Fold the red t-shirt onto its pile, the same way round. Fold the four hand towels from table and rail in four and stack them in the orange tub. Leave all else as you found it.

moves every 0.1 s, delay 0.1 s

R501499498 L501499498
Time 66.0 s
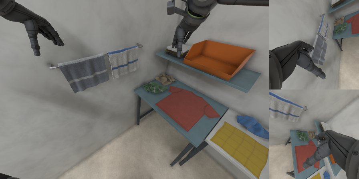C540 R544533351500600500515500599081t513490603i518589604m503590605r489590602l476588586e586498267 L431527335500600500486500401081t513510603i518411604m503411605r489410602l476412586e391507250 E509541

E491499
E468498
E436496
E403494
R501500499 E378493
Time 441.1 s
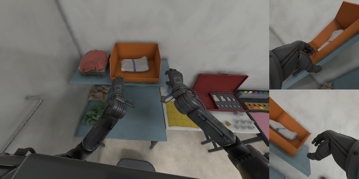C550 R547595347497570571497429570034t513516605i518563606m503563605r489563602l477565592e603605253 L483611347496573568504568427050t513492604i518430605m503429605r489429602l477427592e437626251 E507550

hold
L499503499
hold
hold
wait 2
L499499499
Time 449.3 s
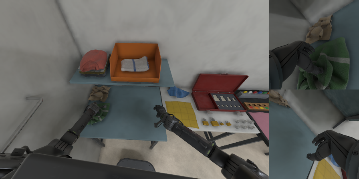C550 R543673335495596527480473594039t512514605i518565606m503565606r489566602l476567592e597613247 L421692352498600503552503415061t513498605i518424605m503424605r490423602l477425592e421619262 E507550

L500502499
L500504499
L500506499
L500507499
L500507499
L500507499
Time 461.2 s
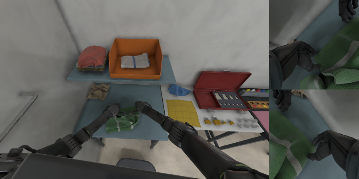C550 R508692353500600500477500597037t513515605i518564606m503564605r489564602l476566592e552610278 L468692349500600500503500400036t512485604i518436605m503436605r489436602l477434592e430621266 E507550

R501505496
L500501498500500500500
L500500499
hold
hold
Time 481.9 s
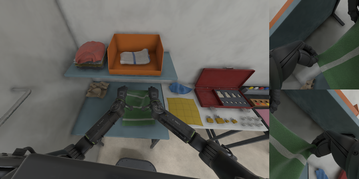C550 R529640362498572570498430572004t513534603i518550605m504550605r489547603l477547592e583616260 L486640363508572569492570429000t514463602i518449606m504452605r490456602l477455592e433624257 E507550

Re509521505 Le491524509
Re508522506 Le492524510
Re508522506 Le493524510
Re507521507 Le493523510
R500500499e506519506 Le494522510
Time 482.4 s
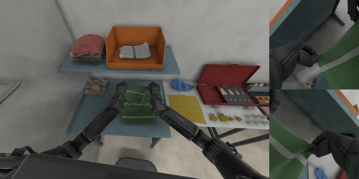C550 R529630362498572570498430572004t513534603i518550605m504550605r489547603l477547592e586612262 L486630363508572569492569428000t514463602i518449606m504452605r490456602l477455592e430622260 E507550

Re505517506 L500499499e496519509
Re504514505 L500500499e497516508
Re504512504 Le497513506
hold
R500500499e502506502 Le499507504
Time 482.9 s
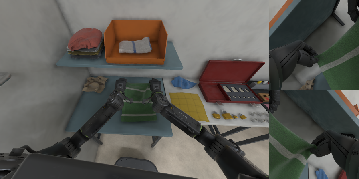C550 R529621362498572570498430572004t513534603i518550605m504550605r489547603l477547592e588611264 L486621363508572569492569429000t514463602i518449606m504452605r490456602l477455592e428621263 E507550

Re501503501
hold
hold
hold
R501504502 L500504502
R501509506499500500500 L500510506499499500500
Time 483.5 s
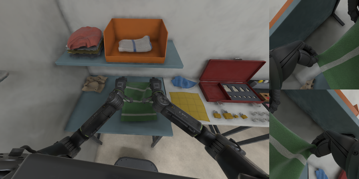C550 R529620362498572570498430572004t513534603i518550605m504550605r489547603l477547592e588611264 L486620363508572569492570429000t514463602i518449606m504452605r490456602l477455592e428621264 E507550

R501516512498499500500 L501516512
R501521517497499500500 L501522517498500500500
R501525520497500500500 L501525520497500501500
R501527521496500500500 L500527521497500501500
R501527521496500500500 L500527522497500500500
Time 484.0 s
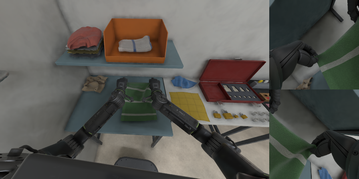C550 R530628368498574567498432574004t513534603i518550605m504550605r489547603l477547592e585611266 L486628369507574567492568427000t514463602i518449606m504452605r490456602l477455592e431622266 E507550

R501527521496500500500 L500527522496500500500e511497516
R501526522496500500500 L501526522495500500500e511495518
R501527522495500500500 L501527522494500501500e511494520
R501526522494500499500 L501526522494500501500e512493521
R501526522493500499500 L501526522494500501500
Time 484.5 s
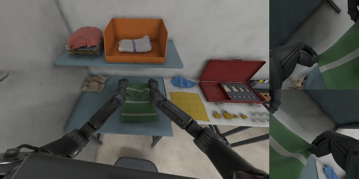C550 R530640377498578562497438578004t513534603i518550605m504550605r489547603l477547592e577610272 L487640379507578562492562422000t514464602i518449605m504452605r490456602l477455592e436620273 E507550

R501526522493500500500 L501526522493500501500
R501526523492500500500 L500526523492500501500
R501526523492500500500 L500526523492500501500
R500526523491500500500 L500526524491500501500
R500526524489500500500 L501525524490500501500
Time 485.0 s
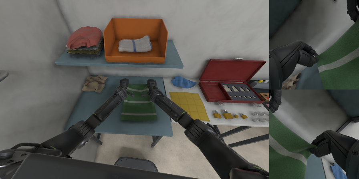C550 R530651387498585553497447585004t513533603i518550605m504550605r489547603l477547592e568606280 L487651389506584553491554416000t514464602i518449605m504452605r490456602l477455592e442616282 E507550

R500525524488500499500 L501524524489500501500
R500521521490500499500 L501520520489499501500
R501515515492500499500 L500515516491499501500
R501508507494500500500 L500508509
hold
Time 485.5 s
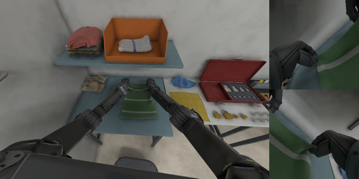C550 R530660395498591542497458591004t513533603i518550605m504549605r489546603l477547592e551596291 L487660396504591542491542410000t514464602i518450605m504452605r490456602l477455592e450608292 E507550

L500500500
hold
hold
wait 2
Rt501510497i500493498m500498499r500500499l500501500 Lt500493497i499508497m500503498r500498500l500498500
R501498497t500500499i500499500m500501500r500504500l499505500 Lt499502500i499503499m500499499r500494500l500494500
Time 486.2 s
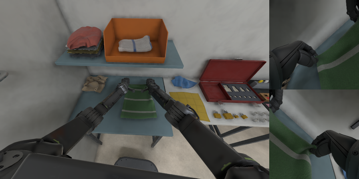C550 R530660395498591540497460591004t513533603i518550605m504549605r489546603l477547592e548594292 L487660397504591541491541409001t514464602i518450605m504452605r490456602l477455592e451608293 E507550

Rt499493501i500503500m500504500r500507500l499508500 Lt499509502i499498500m499495500r500492500l500493500
Rt499492501i500504500r500507500l500508500 Lt498510502i500497500r500492500l500494500
Rt499493501m500503500 L500498499t499510502m500496501l500495500
Ri500502500 Lt499505500i500498500
Rt500499500 Lt500501500
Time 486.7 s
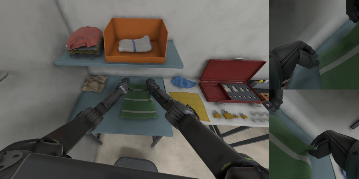C550 R531660395498591540497460591016t512525604i518554605m504554605r489554602l477555592e548594292 L487660397504591541491541409015t512475605i518447605m503447605r490447602l476447592e451608293 E507550

Rt500498500i500502500m500502500r500502500l500503500 Lt500501500i500498500m500498500r500498500l500497500
R501497497 L500498498t500502500i500497500m500497500r500497500l500496500
R501496497t500497500i500503500m500503500r500503500l500503500e509500501 L500497498r500497500
R501495497t500497500i500503500m500503500r500503500l500503500e512500501 L500496498t500504500i500496500m500496500r500496500l500496500
R501493496m500503500r500503500e516500501 L500494498t500502500i500498500m500498500
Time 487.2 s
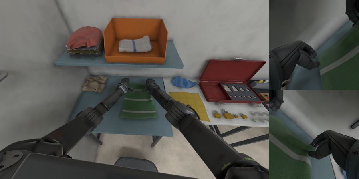C550 R531660395498591540497459591022t512522604i518556605m504556605r489557602l477559592e551594292 L487660397504591541491541409020t512477604i518444605m504444605r489444602l476442592e450608293 E507550

R501483496500501500500t501497500i500504500m500504500r500503500l500503500e529501499 L500484497500501500500t500504500i500496500m500496500r500496500l500496500
R500473495 L500473496499501500500t500502500i500498500m500498500r500498500l501498500
R500467492499501499500t500496500i500504500m500503500r500503500l500504500 L500467494498501500500t500505500i500496500m500496500r500496500l501496500
R500468488497500499500t500497500r500503500 L500468491496501500500t500502500i500498500m500498500r500498500l500498500
R503475481493500500500t500496500i500503500m500503500r500504500l500504500 L500475483493500501500t500504500i500496500m500496500r500496500l500496500
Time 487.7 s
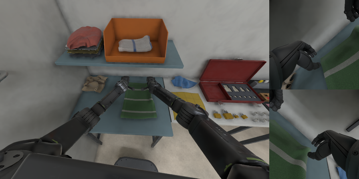C550 R531653394499591541498459591029t513519604i518561605m504561605r489560602l477562592e561594291 L487653396504591540490541409028t512481604i518440605m504440605r489440602l477438592e446608292 E507550

R506482473490501500500 L499483474490500501500i500498500m500498500r500498500l500498500e480499497
R508489464487501500500t500497500i500503500m500503500r500503500l500503500 L500489465487499502500t501504500i500497500m500496500r500497500l500497500e480502494
R508493458486501500500t500497500 L500494459486499502500m500498500
R506497457486500500500m500502500r500502500e532496491 L499497458486499502500t500503500i500498500m500498500r500497500l500497500
R503500459486500500500i500501500m500502500l500501500e524496492 L499501461486499501500t500502500i500498500m500498500
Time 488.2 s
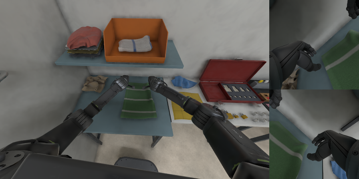C550 R533646382500596527499473596038t512514604i518565605m504565605r489565602l477567592e580593288 L487646384502596526491526404038t513486604i518436605m504435606r489435602l477433592e436609289 E507550

R501506462486501500500e516498494 L499507464487499501500m500499500
R499513465487501500500t500499500i500501500r500501500l500501500e510501494 L498513466487499501500t500501500m500499500
R499520467487501500500 L498520468487499501500
R499524469488501500500 L499524470488499501500
R499524473490501500500 L499524474490499501500
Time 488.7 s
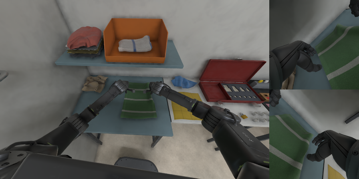C550 R533651367500600509500491600041t512512604i518566605m504566605r489567602l477568592e585593285 L486651370501600509492509401041t513488604i518434605m503434606r489433602l477432592e433612285 E507550

R499521479492501500500 L500521480492500501500
R499514487 L500514487
R500507493497500500500 L500507493497500500500
R500502497
hold
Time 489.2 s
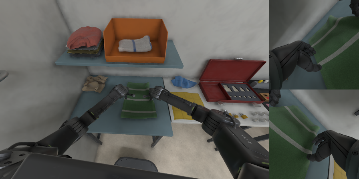C550 R533657361500600501501499600041t512512604i518566605m504566605r489567602l477568592e585595284 L486657363500600500492500400041t513488604i518434605m503434606r489433602l477432592e434613283 E507550

hold
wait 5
R498501499500499500500 L500501499500501500500
R495504499500498500500 L500503499500502500500
R492507499500496500500 L500507499500503500500
R489510500500494500500 L500510499500504500500
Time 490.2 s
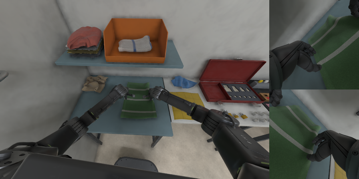C550 R532658361500600500499500600041t512512604i518566605m504566605r489567602l477568592e584596284 L486658363500600500490500400041t513488604i518434605m503434606r489433602l477432592e433613283 E507550

R487511500500493500500 L499512499500505500500
R486512500500493500500 L499512499500506500500
R487510500500494500500 L499511499500505500500
R490508500500495500500 L500509499500504500500
L500505499
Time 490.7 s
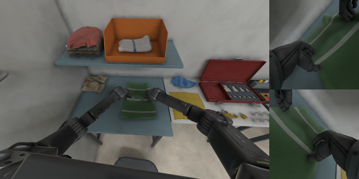C550 R527663361500600500490500600041t512512604i518566605m504566605r489567602l477568592e579597285 L486663363500600500484500401041t513488604i518434605m503434606r489433602l477432592e433613283 E507550

R497502499
hold
hold
Rr501500500
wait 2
R500501499 L500501499
L500502499
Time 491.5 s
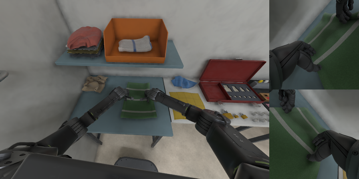C550 R526664361500600500489500599041t512512604i518566605m504567605r490567602l477568592e579597285 L486664363500600500483500401041t513488604i518434605m503434606r489433602l477432592e433613283 E507550

R500502499 L500503499
L500503499
L500504499
R500501499 L500504499
R500501499r499500499
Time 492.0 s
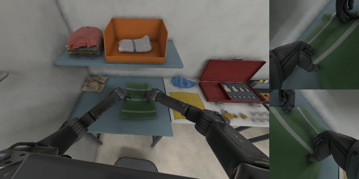C550 R526664361500600500489500599041t512512604i518566605m504567605r490567602l477568592e578598285 L486665364500600500483500402041t512488604i518434605m504434605r489433602l477432592e433614283 E507550

R500502499 Li500499500
hold
Rt500502500i500498500m500498500r500498500l500498500 Lt500498500i500502500m500502500r500502500l500502500
R501502500t501507500i499497500r500494501l500494500 L500502498t501493500i500503500r500506500l500506500
Rt501514498i499493499m500497499 Lt501486498i500507499m500503499
R500502499t501519496i499490498m500495499r500495501 Lt502480496i500510498m500505499r500505500
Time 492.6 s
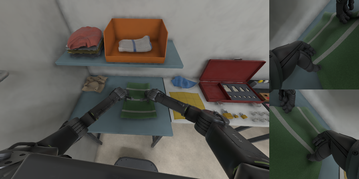C550 R526665361500600500489500599037t513515604i518564605m504565605r489564602l477565592e578598285 L486665364500600500483500402038t512486604i518436605m504435605r489437602l477435592e433614283 E507550

Rt501513497i500492499r500495500l500497500 Li500509499m500505500r500504500l500503500
Rt500504499i500496500r500495500l500496500 L500502499t500494499i500505500m500504500r500504500l500504500
Rt500497502m500497501r500495500l500495500 Lt499502501r500504500l500505500
R500502498t499495502i500501501r500495500 L500502498t499505502m500502500r500504500l500505500
Rt499495502l500497500 Lt499505502i500500501m500502501r500504500l500504500
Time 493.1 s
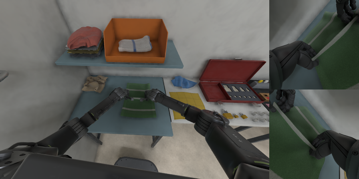C550 R526665361500600500489500599017t513528602i517556604m504561604r489559602l477559592e578598285 L486665364500600500483500401016t514470602i518444604m504440604r489443602l477441592e433614283 E507550

Rm500499500r500496500l500497500 L500503498t500505502
R501502499m500499500 Lt500504501
Rt500497500i500501500m499500500r501500500l500501500 L500503499t500505501i500498500m500499500r500499500l500499500
Rt500494500i500504500m500502500r500505500l500506500 Lt500507501i500496500m500497500r500494500l500494500
Rt500492501i500506501m500504501r500508500l500509500 Lt500509501i500494500m500496500r500492500l500492500
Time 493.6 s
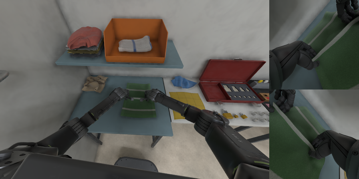C550 R526665362500600500489500599022t513524603i517557605m503559605r490555602l476557592e578598285 L486665364500600500483500401020t513475603i518444605m504442604r489445602l477443592e434614283 E507550

Rt500492501r500508500 Lt500509501i500494501m500496501r500493500l500493500
Rt500493501i501505501m500504501r500507500 Lt500509501i500494501m500496501
Rt500494501i501504500r500506500 Lt500508501i500495500
Rm500503500 Lt500507501i500495500m500497501
Rt500498500i500501500m500500501r500502501l501498500 Lt500502501i500499500m500500501r500501500l500501500
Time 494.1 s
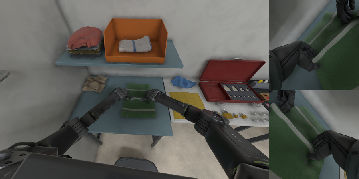C550 R526665362500600500489500599034t513516605i518562605m503562605r490563602l476564592e578598286 L486665364500600500483500401031t513482604i517439605m504439605r489438602l477436592e434614283 E507550

R500503499t500502500m500501500r500500501 L500502499t500494499i500503500r500506500l500506500
Rt501510498i500495499m500497499r500493500l500494500 Lt501486497i500508499m500502499
Rt501517497i500492499m500496499 Lt502481495i500510498m500504499
R500502499t501519495i499490498m500495499r500494500 L499503499
Rt501514496m500496499r500496500 Lt501490498i500506499m500504500r500502500l500502500
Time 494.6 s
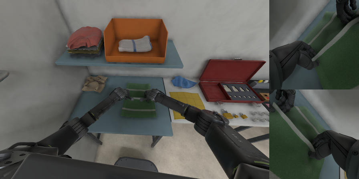C550 R526665362500600500489500599016t513529602i518556604m503559604r489559602l476559592e578598285 L486665364500600500483500401011t514467601i517446604m504442604r489444602l476442592e434614283 E507550

Rt501508498i500494499m500496500r500495500l500497500 Lt500497500r500503500l500503500
R501502498t500500501i500498500 L500502498t499502502i500502501
Rt499495503i500500501m500499501r500496500l501497500 L500503498t499505502m500501501r500503500l501503500
Rt499494503i500501501m500499501r500496500l501497500 Lt499506502i500500501r500503500l501503500
R501503499t499495502l500497500 Lt499505502r500503500l500503500
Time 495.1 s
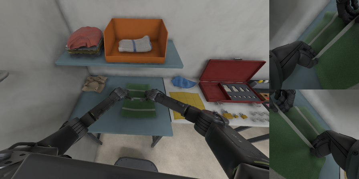C550 R526665361500600500489500599010t513532602i517552604m503556604r489554602l477555592e578598285 L486665364500600500483500401009t514467602i517447604m504445604r489448602l477446592e434614283 E507550

Rr500496500l500497500 Lt499505502l500502500
Rt500497501
Rt500496501i500502501r500499500l500501500 Lt500505501i500499500r500499500l500499500
Rt500494501i500504501m500501500r500504500l500504500 Lt500507501i500497500m500499501r500496500l500496500
R501502499t500492501m500502501r500506500l500506500 Lt500508502i500496501r500494500l500494500
Rt500492501i500505501r500506500l500505500 L500503498t500508502i500496501m500498501l500494500
R501503499t500493501i500505501m500502501r500506501 Lt500508501i500496501
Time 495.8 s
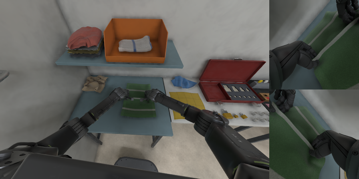C550 R526665362500600500489500599015t513527604i517553605m503556605r489553602l477556592e578598286 L486665364500600500483500401014t513472603i517447604m504444604r489446602l477445592e434614283 E507550

Rt500498501i500502501r500501501l500499500 Lt500504501i500499501m500501501r500501500l500501500
Rm500499501l500499500 Lr500501500l500502500
R501502499t500505499i500499500m500499500r500496500l500494500 Lt500497500i500501500m499500500r500505500l500505500
Rt501511497i500495498m500497499r500494500 Lt501489497i500504498m500502499r500505500l500505500
R501503499t501517495i500492498m500496499r500494500l500495500 Lt501483495i500507498m500504499
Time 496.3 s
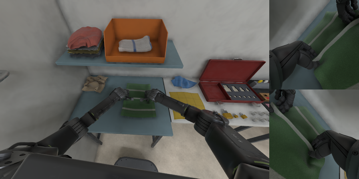C550 R526665362500600500489500599018t513525604i517555605m503555605r489555602l477555592e578598286 L486665364500600500483500401017t513475604i517446605m503445605r489446602l477445592e434614283 E507550

Rt501515495i500492498m500496499 Li500507498
hold
Rt501508497i500495498m500497499r500497500l500498500 Lt501492497i500506499m500502500r500502500l500502500
Ri500494498 Lt501491497
Rt501509497 Lm500503499
R500503499 Li500507498r500502500l500502500
Rm500497500r500498500l500499500 Lt501490496m500503500
hold
Ri499493498 Lm500503500
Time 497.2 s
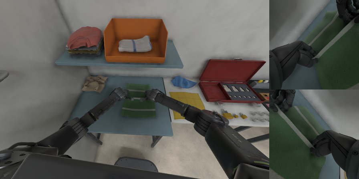C550 R526665362500600500489500599003t514535602i518550604m503551604r489549603l476550592e578598285 L486665364500600500483500401003t513465602i518450604m503448604r489452603l476451592e434614283 E507550

Rt501509496m500497499 Li499508498m500503499r500501500
Rr501498499 Lt501489496l501501500
Rt501510496m500496499l501499500
Lm500504499r500501500
R501502498 Li500508497l500501500
Ri500493498
Lt501488495i500509497r500501499
hold
Ri500492498r500498500
Rt501511496 L500504498
Rl500499500
Rm500496499 L500503498500500500500
R501497499501499500500i499492497r500498500 L500498497501500500500
R501490498502499500500t501512495 L499491496502500500500
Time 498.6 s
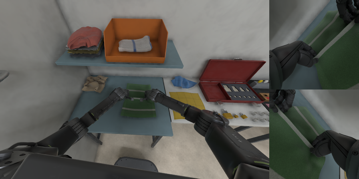C550 R526665362500600500489500599003t513535602i518549605m503550605r489547602l477547592e578598285 L486665364500600500483500401003t513465603i518450605m503449604r489454602l477452592e434614283 E507550

R500480498504499500500 L499481495504500500500
R500470497506499501500 L499471493506500499500r500501500
R500464495509499501500m501496498l500499500 L499465490509500499500
R500463493512500502500 L499463488511499498500
R499464490513501502500 L499463486513499498500
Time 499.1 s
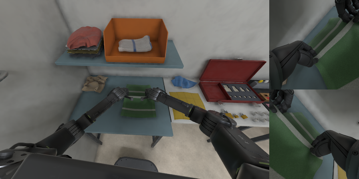C550 R526654360499600510487490599002t513535602i517549605m504550605r489545602l477547592e584597283 L486655361501600510483510402003t513465603i518450605m503449605r489455602l477452592e429615279 E507550

R499464486514501502500e520500488 L499463485514499498500l500501500
R499464483515501502500e520500487 L498464483515499498500
R499464480515501502500 L498465482515499498500
R498466479515501502500i500491497 L498466480515499497500
R498466478515501502500 L497467480515499497500
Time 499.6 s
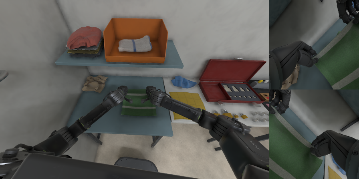C550 R526642356497596527489473596002t513535602i517549605m504550605r489545602l477546592e591597278 L485642356504596527485527405002t513464602i518450605m503449605r489455602l477453592e424616273 E507550

R497467478514501502500 L497467479514498498500e487502482
R497468479513501501500 L497469479513498498500
R498477485510500501500 L498477484510499499500
hold
hold
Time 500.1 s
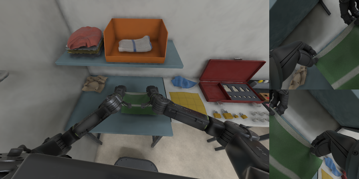C550 R525630349496590544490456589002t514536602i518550605m504551605r489545602l477546592e596599273 L484630350506590544488544411002t513464602i518450605m503449605r489455602l477453592e419617266 E507550

R500498499t501511496
L500499499
hold
Rm500495498
Rm500494498
hold
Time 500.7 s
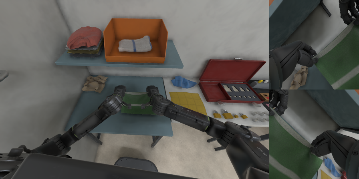C550 R525629349495589545490455589002t514536602i518550605m504551605r489545602l477546592e596599272 L484629349506589545487545412002t513464602i518450605m503449605r489455602l477453592e419617265 E507550

R500498498 L500498498
R499488491504501500500t501511495i499490496r500499500 L499487492504499499500
R498477484508501501500e505500495 L497476484508498498500
R497471477512501502500e507501492 L497470477512498498500
R497471474513501502500 L497470473513498498500
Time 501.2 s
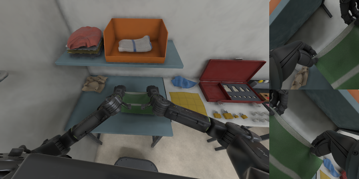C550 R524625346495587549491451587002t513536602i517550605m504551605r489544602l477546592e598599271 L484625346506587549489549414002t513464602i518449605m503449605r489455602l477453592e417618262 E507550

R498474473513500501500 L498474471512498499500
R499479473511500501500 L499479471511498499500
R503483471509500501500 L503483470509499499500
R508486469507500501500e512505478 L508486469507499499500m501505498
R513488467505500501500e514508468 L514488467506500499500
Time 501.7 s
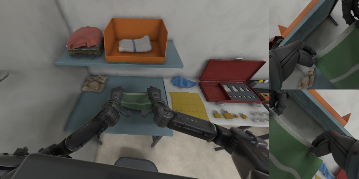C550 R524616336494579562492438578002t513536602i517550605m504551606r489544602l477546592e601601265 L484616336506579562492562422002t513463602i518449605m503449605r489455602l477453592e417619253 E507550

R517490467505499500500e515510461 L518490466505500499500e517510477
R518492471504500500500e515506463 L517493470504500500500e521512473
R515495476503500500500 L515495475503499500500e521511475
R510497485502500500500 L510498484
R505499492 L505499492
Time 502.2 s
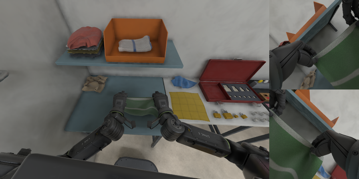C550 R530612325493575566492434575002t513536602i517550605m504551606r489544602l477546592e607603253 L490612325507575566493566426002t514463602i518449605m504448605r489455602l477453592e423623244 E507550

hold
hold
hold
hold
hold
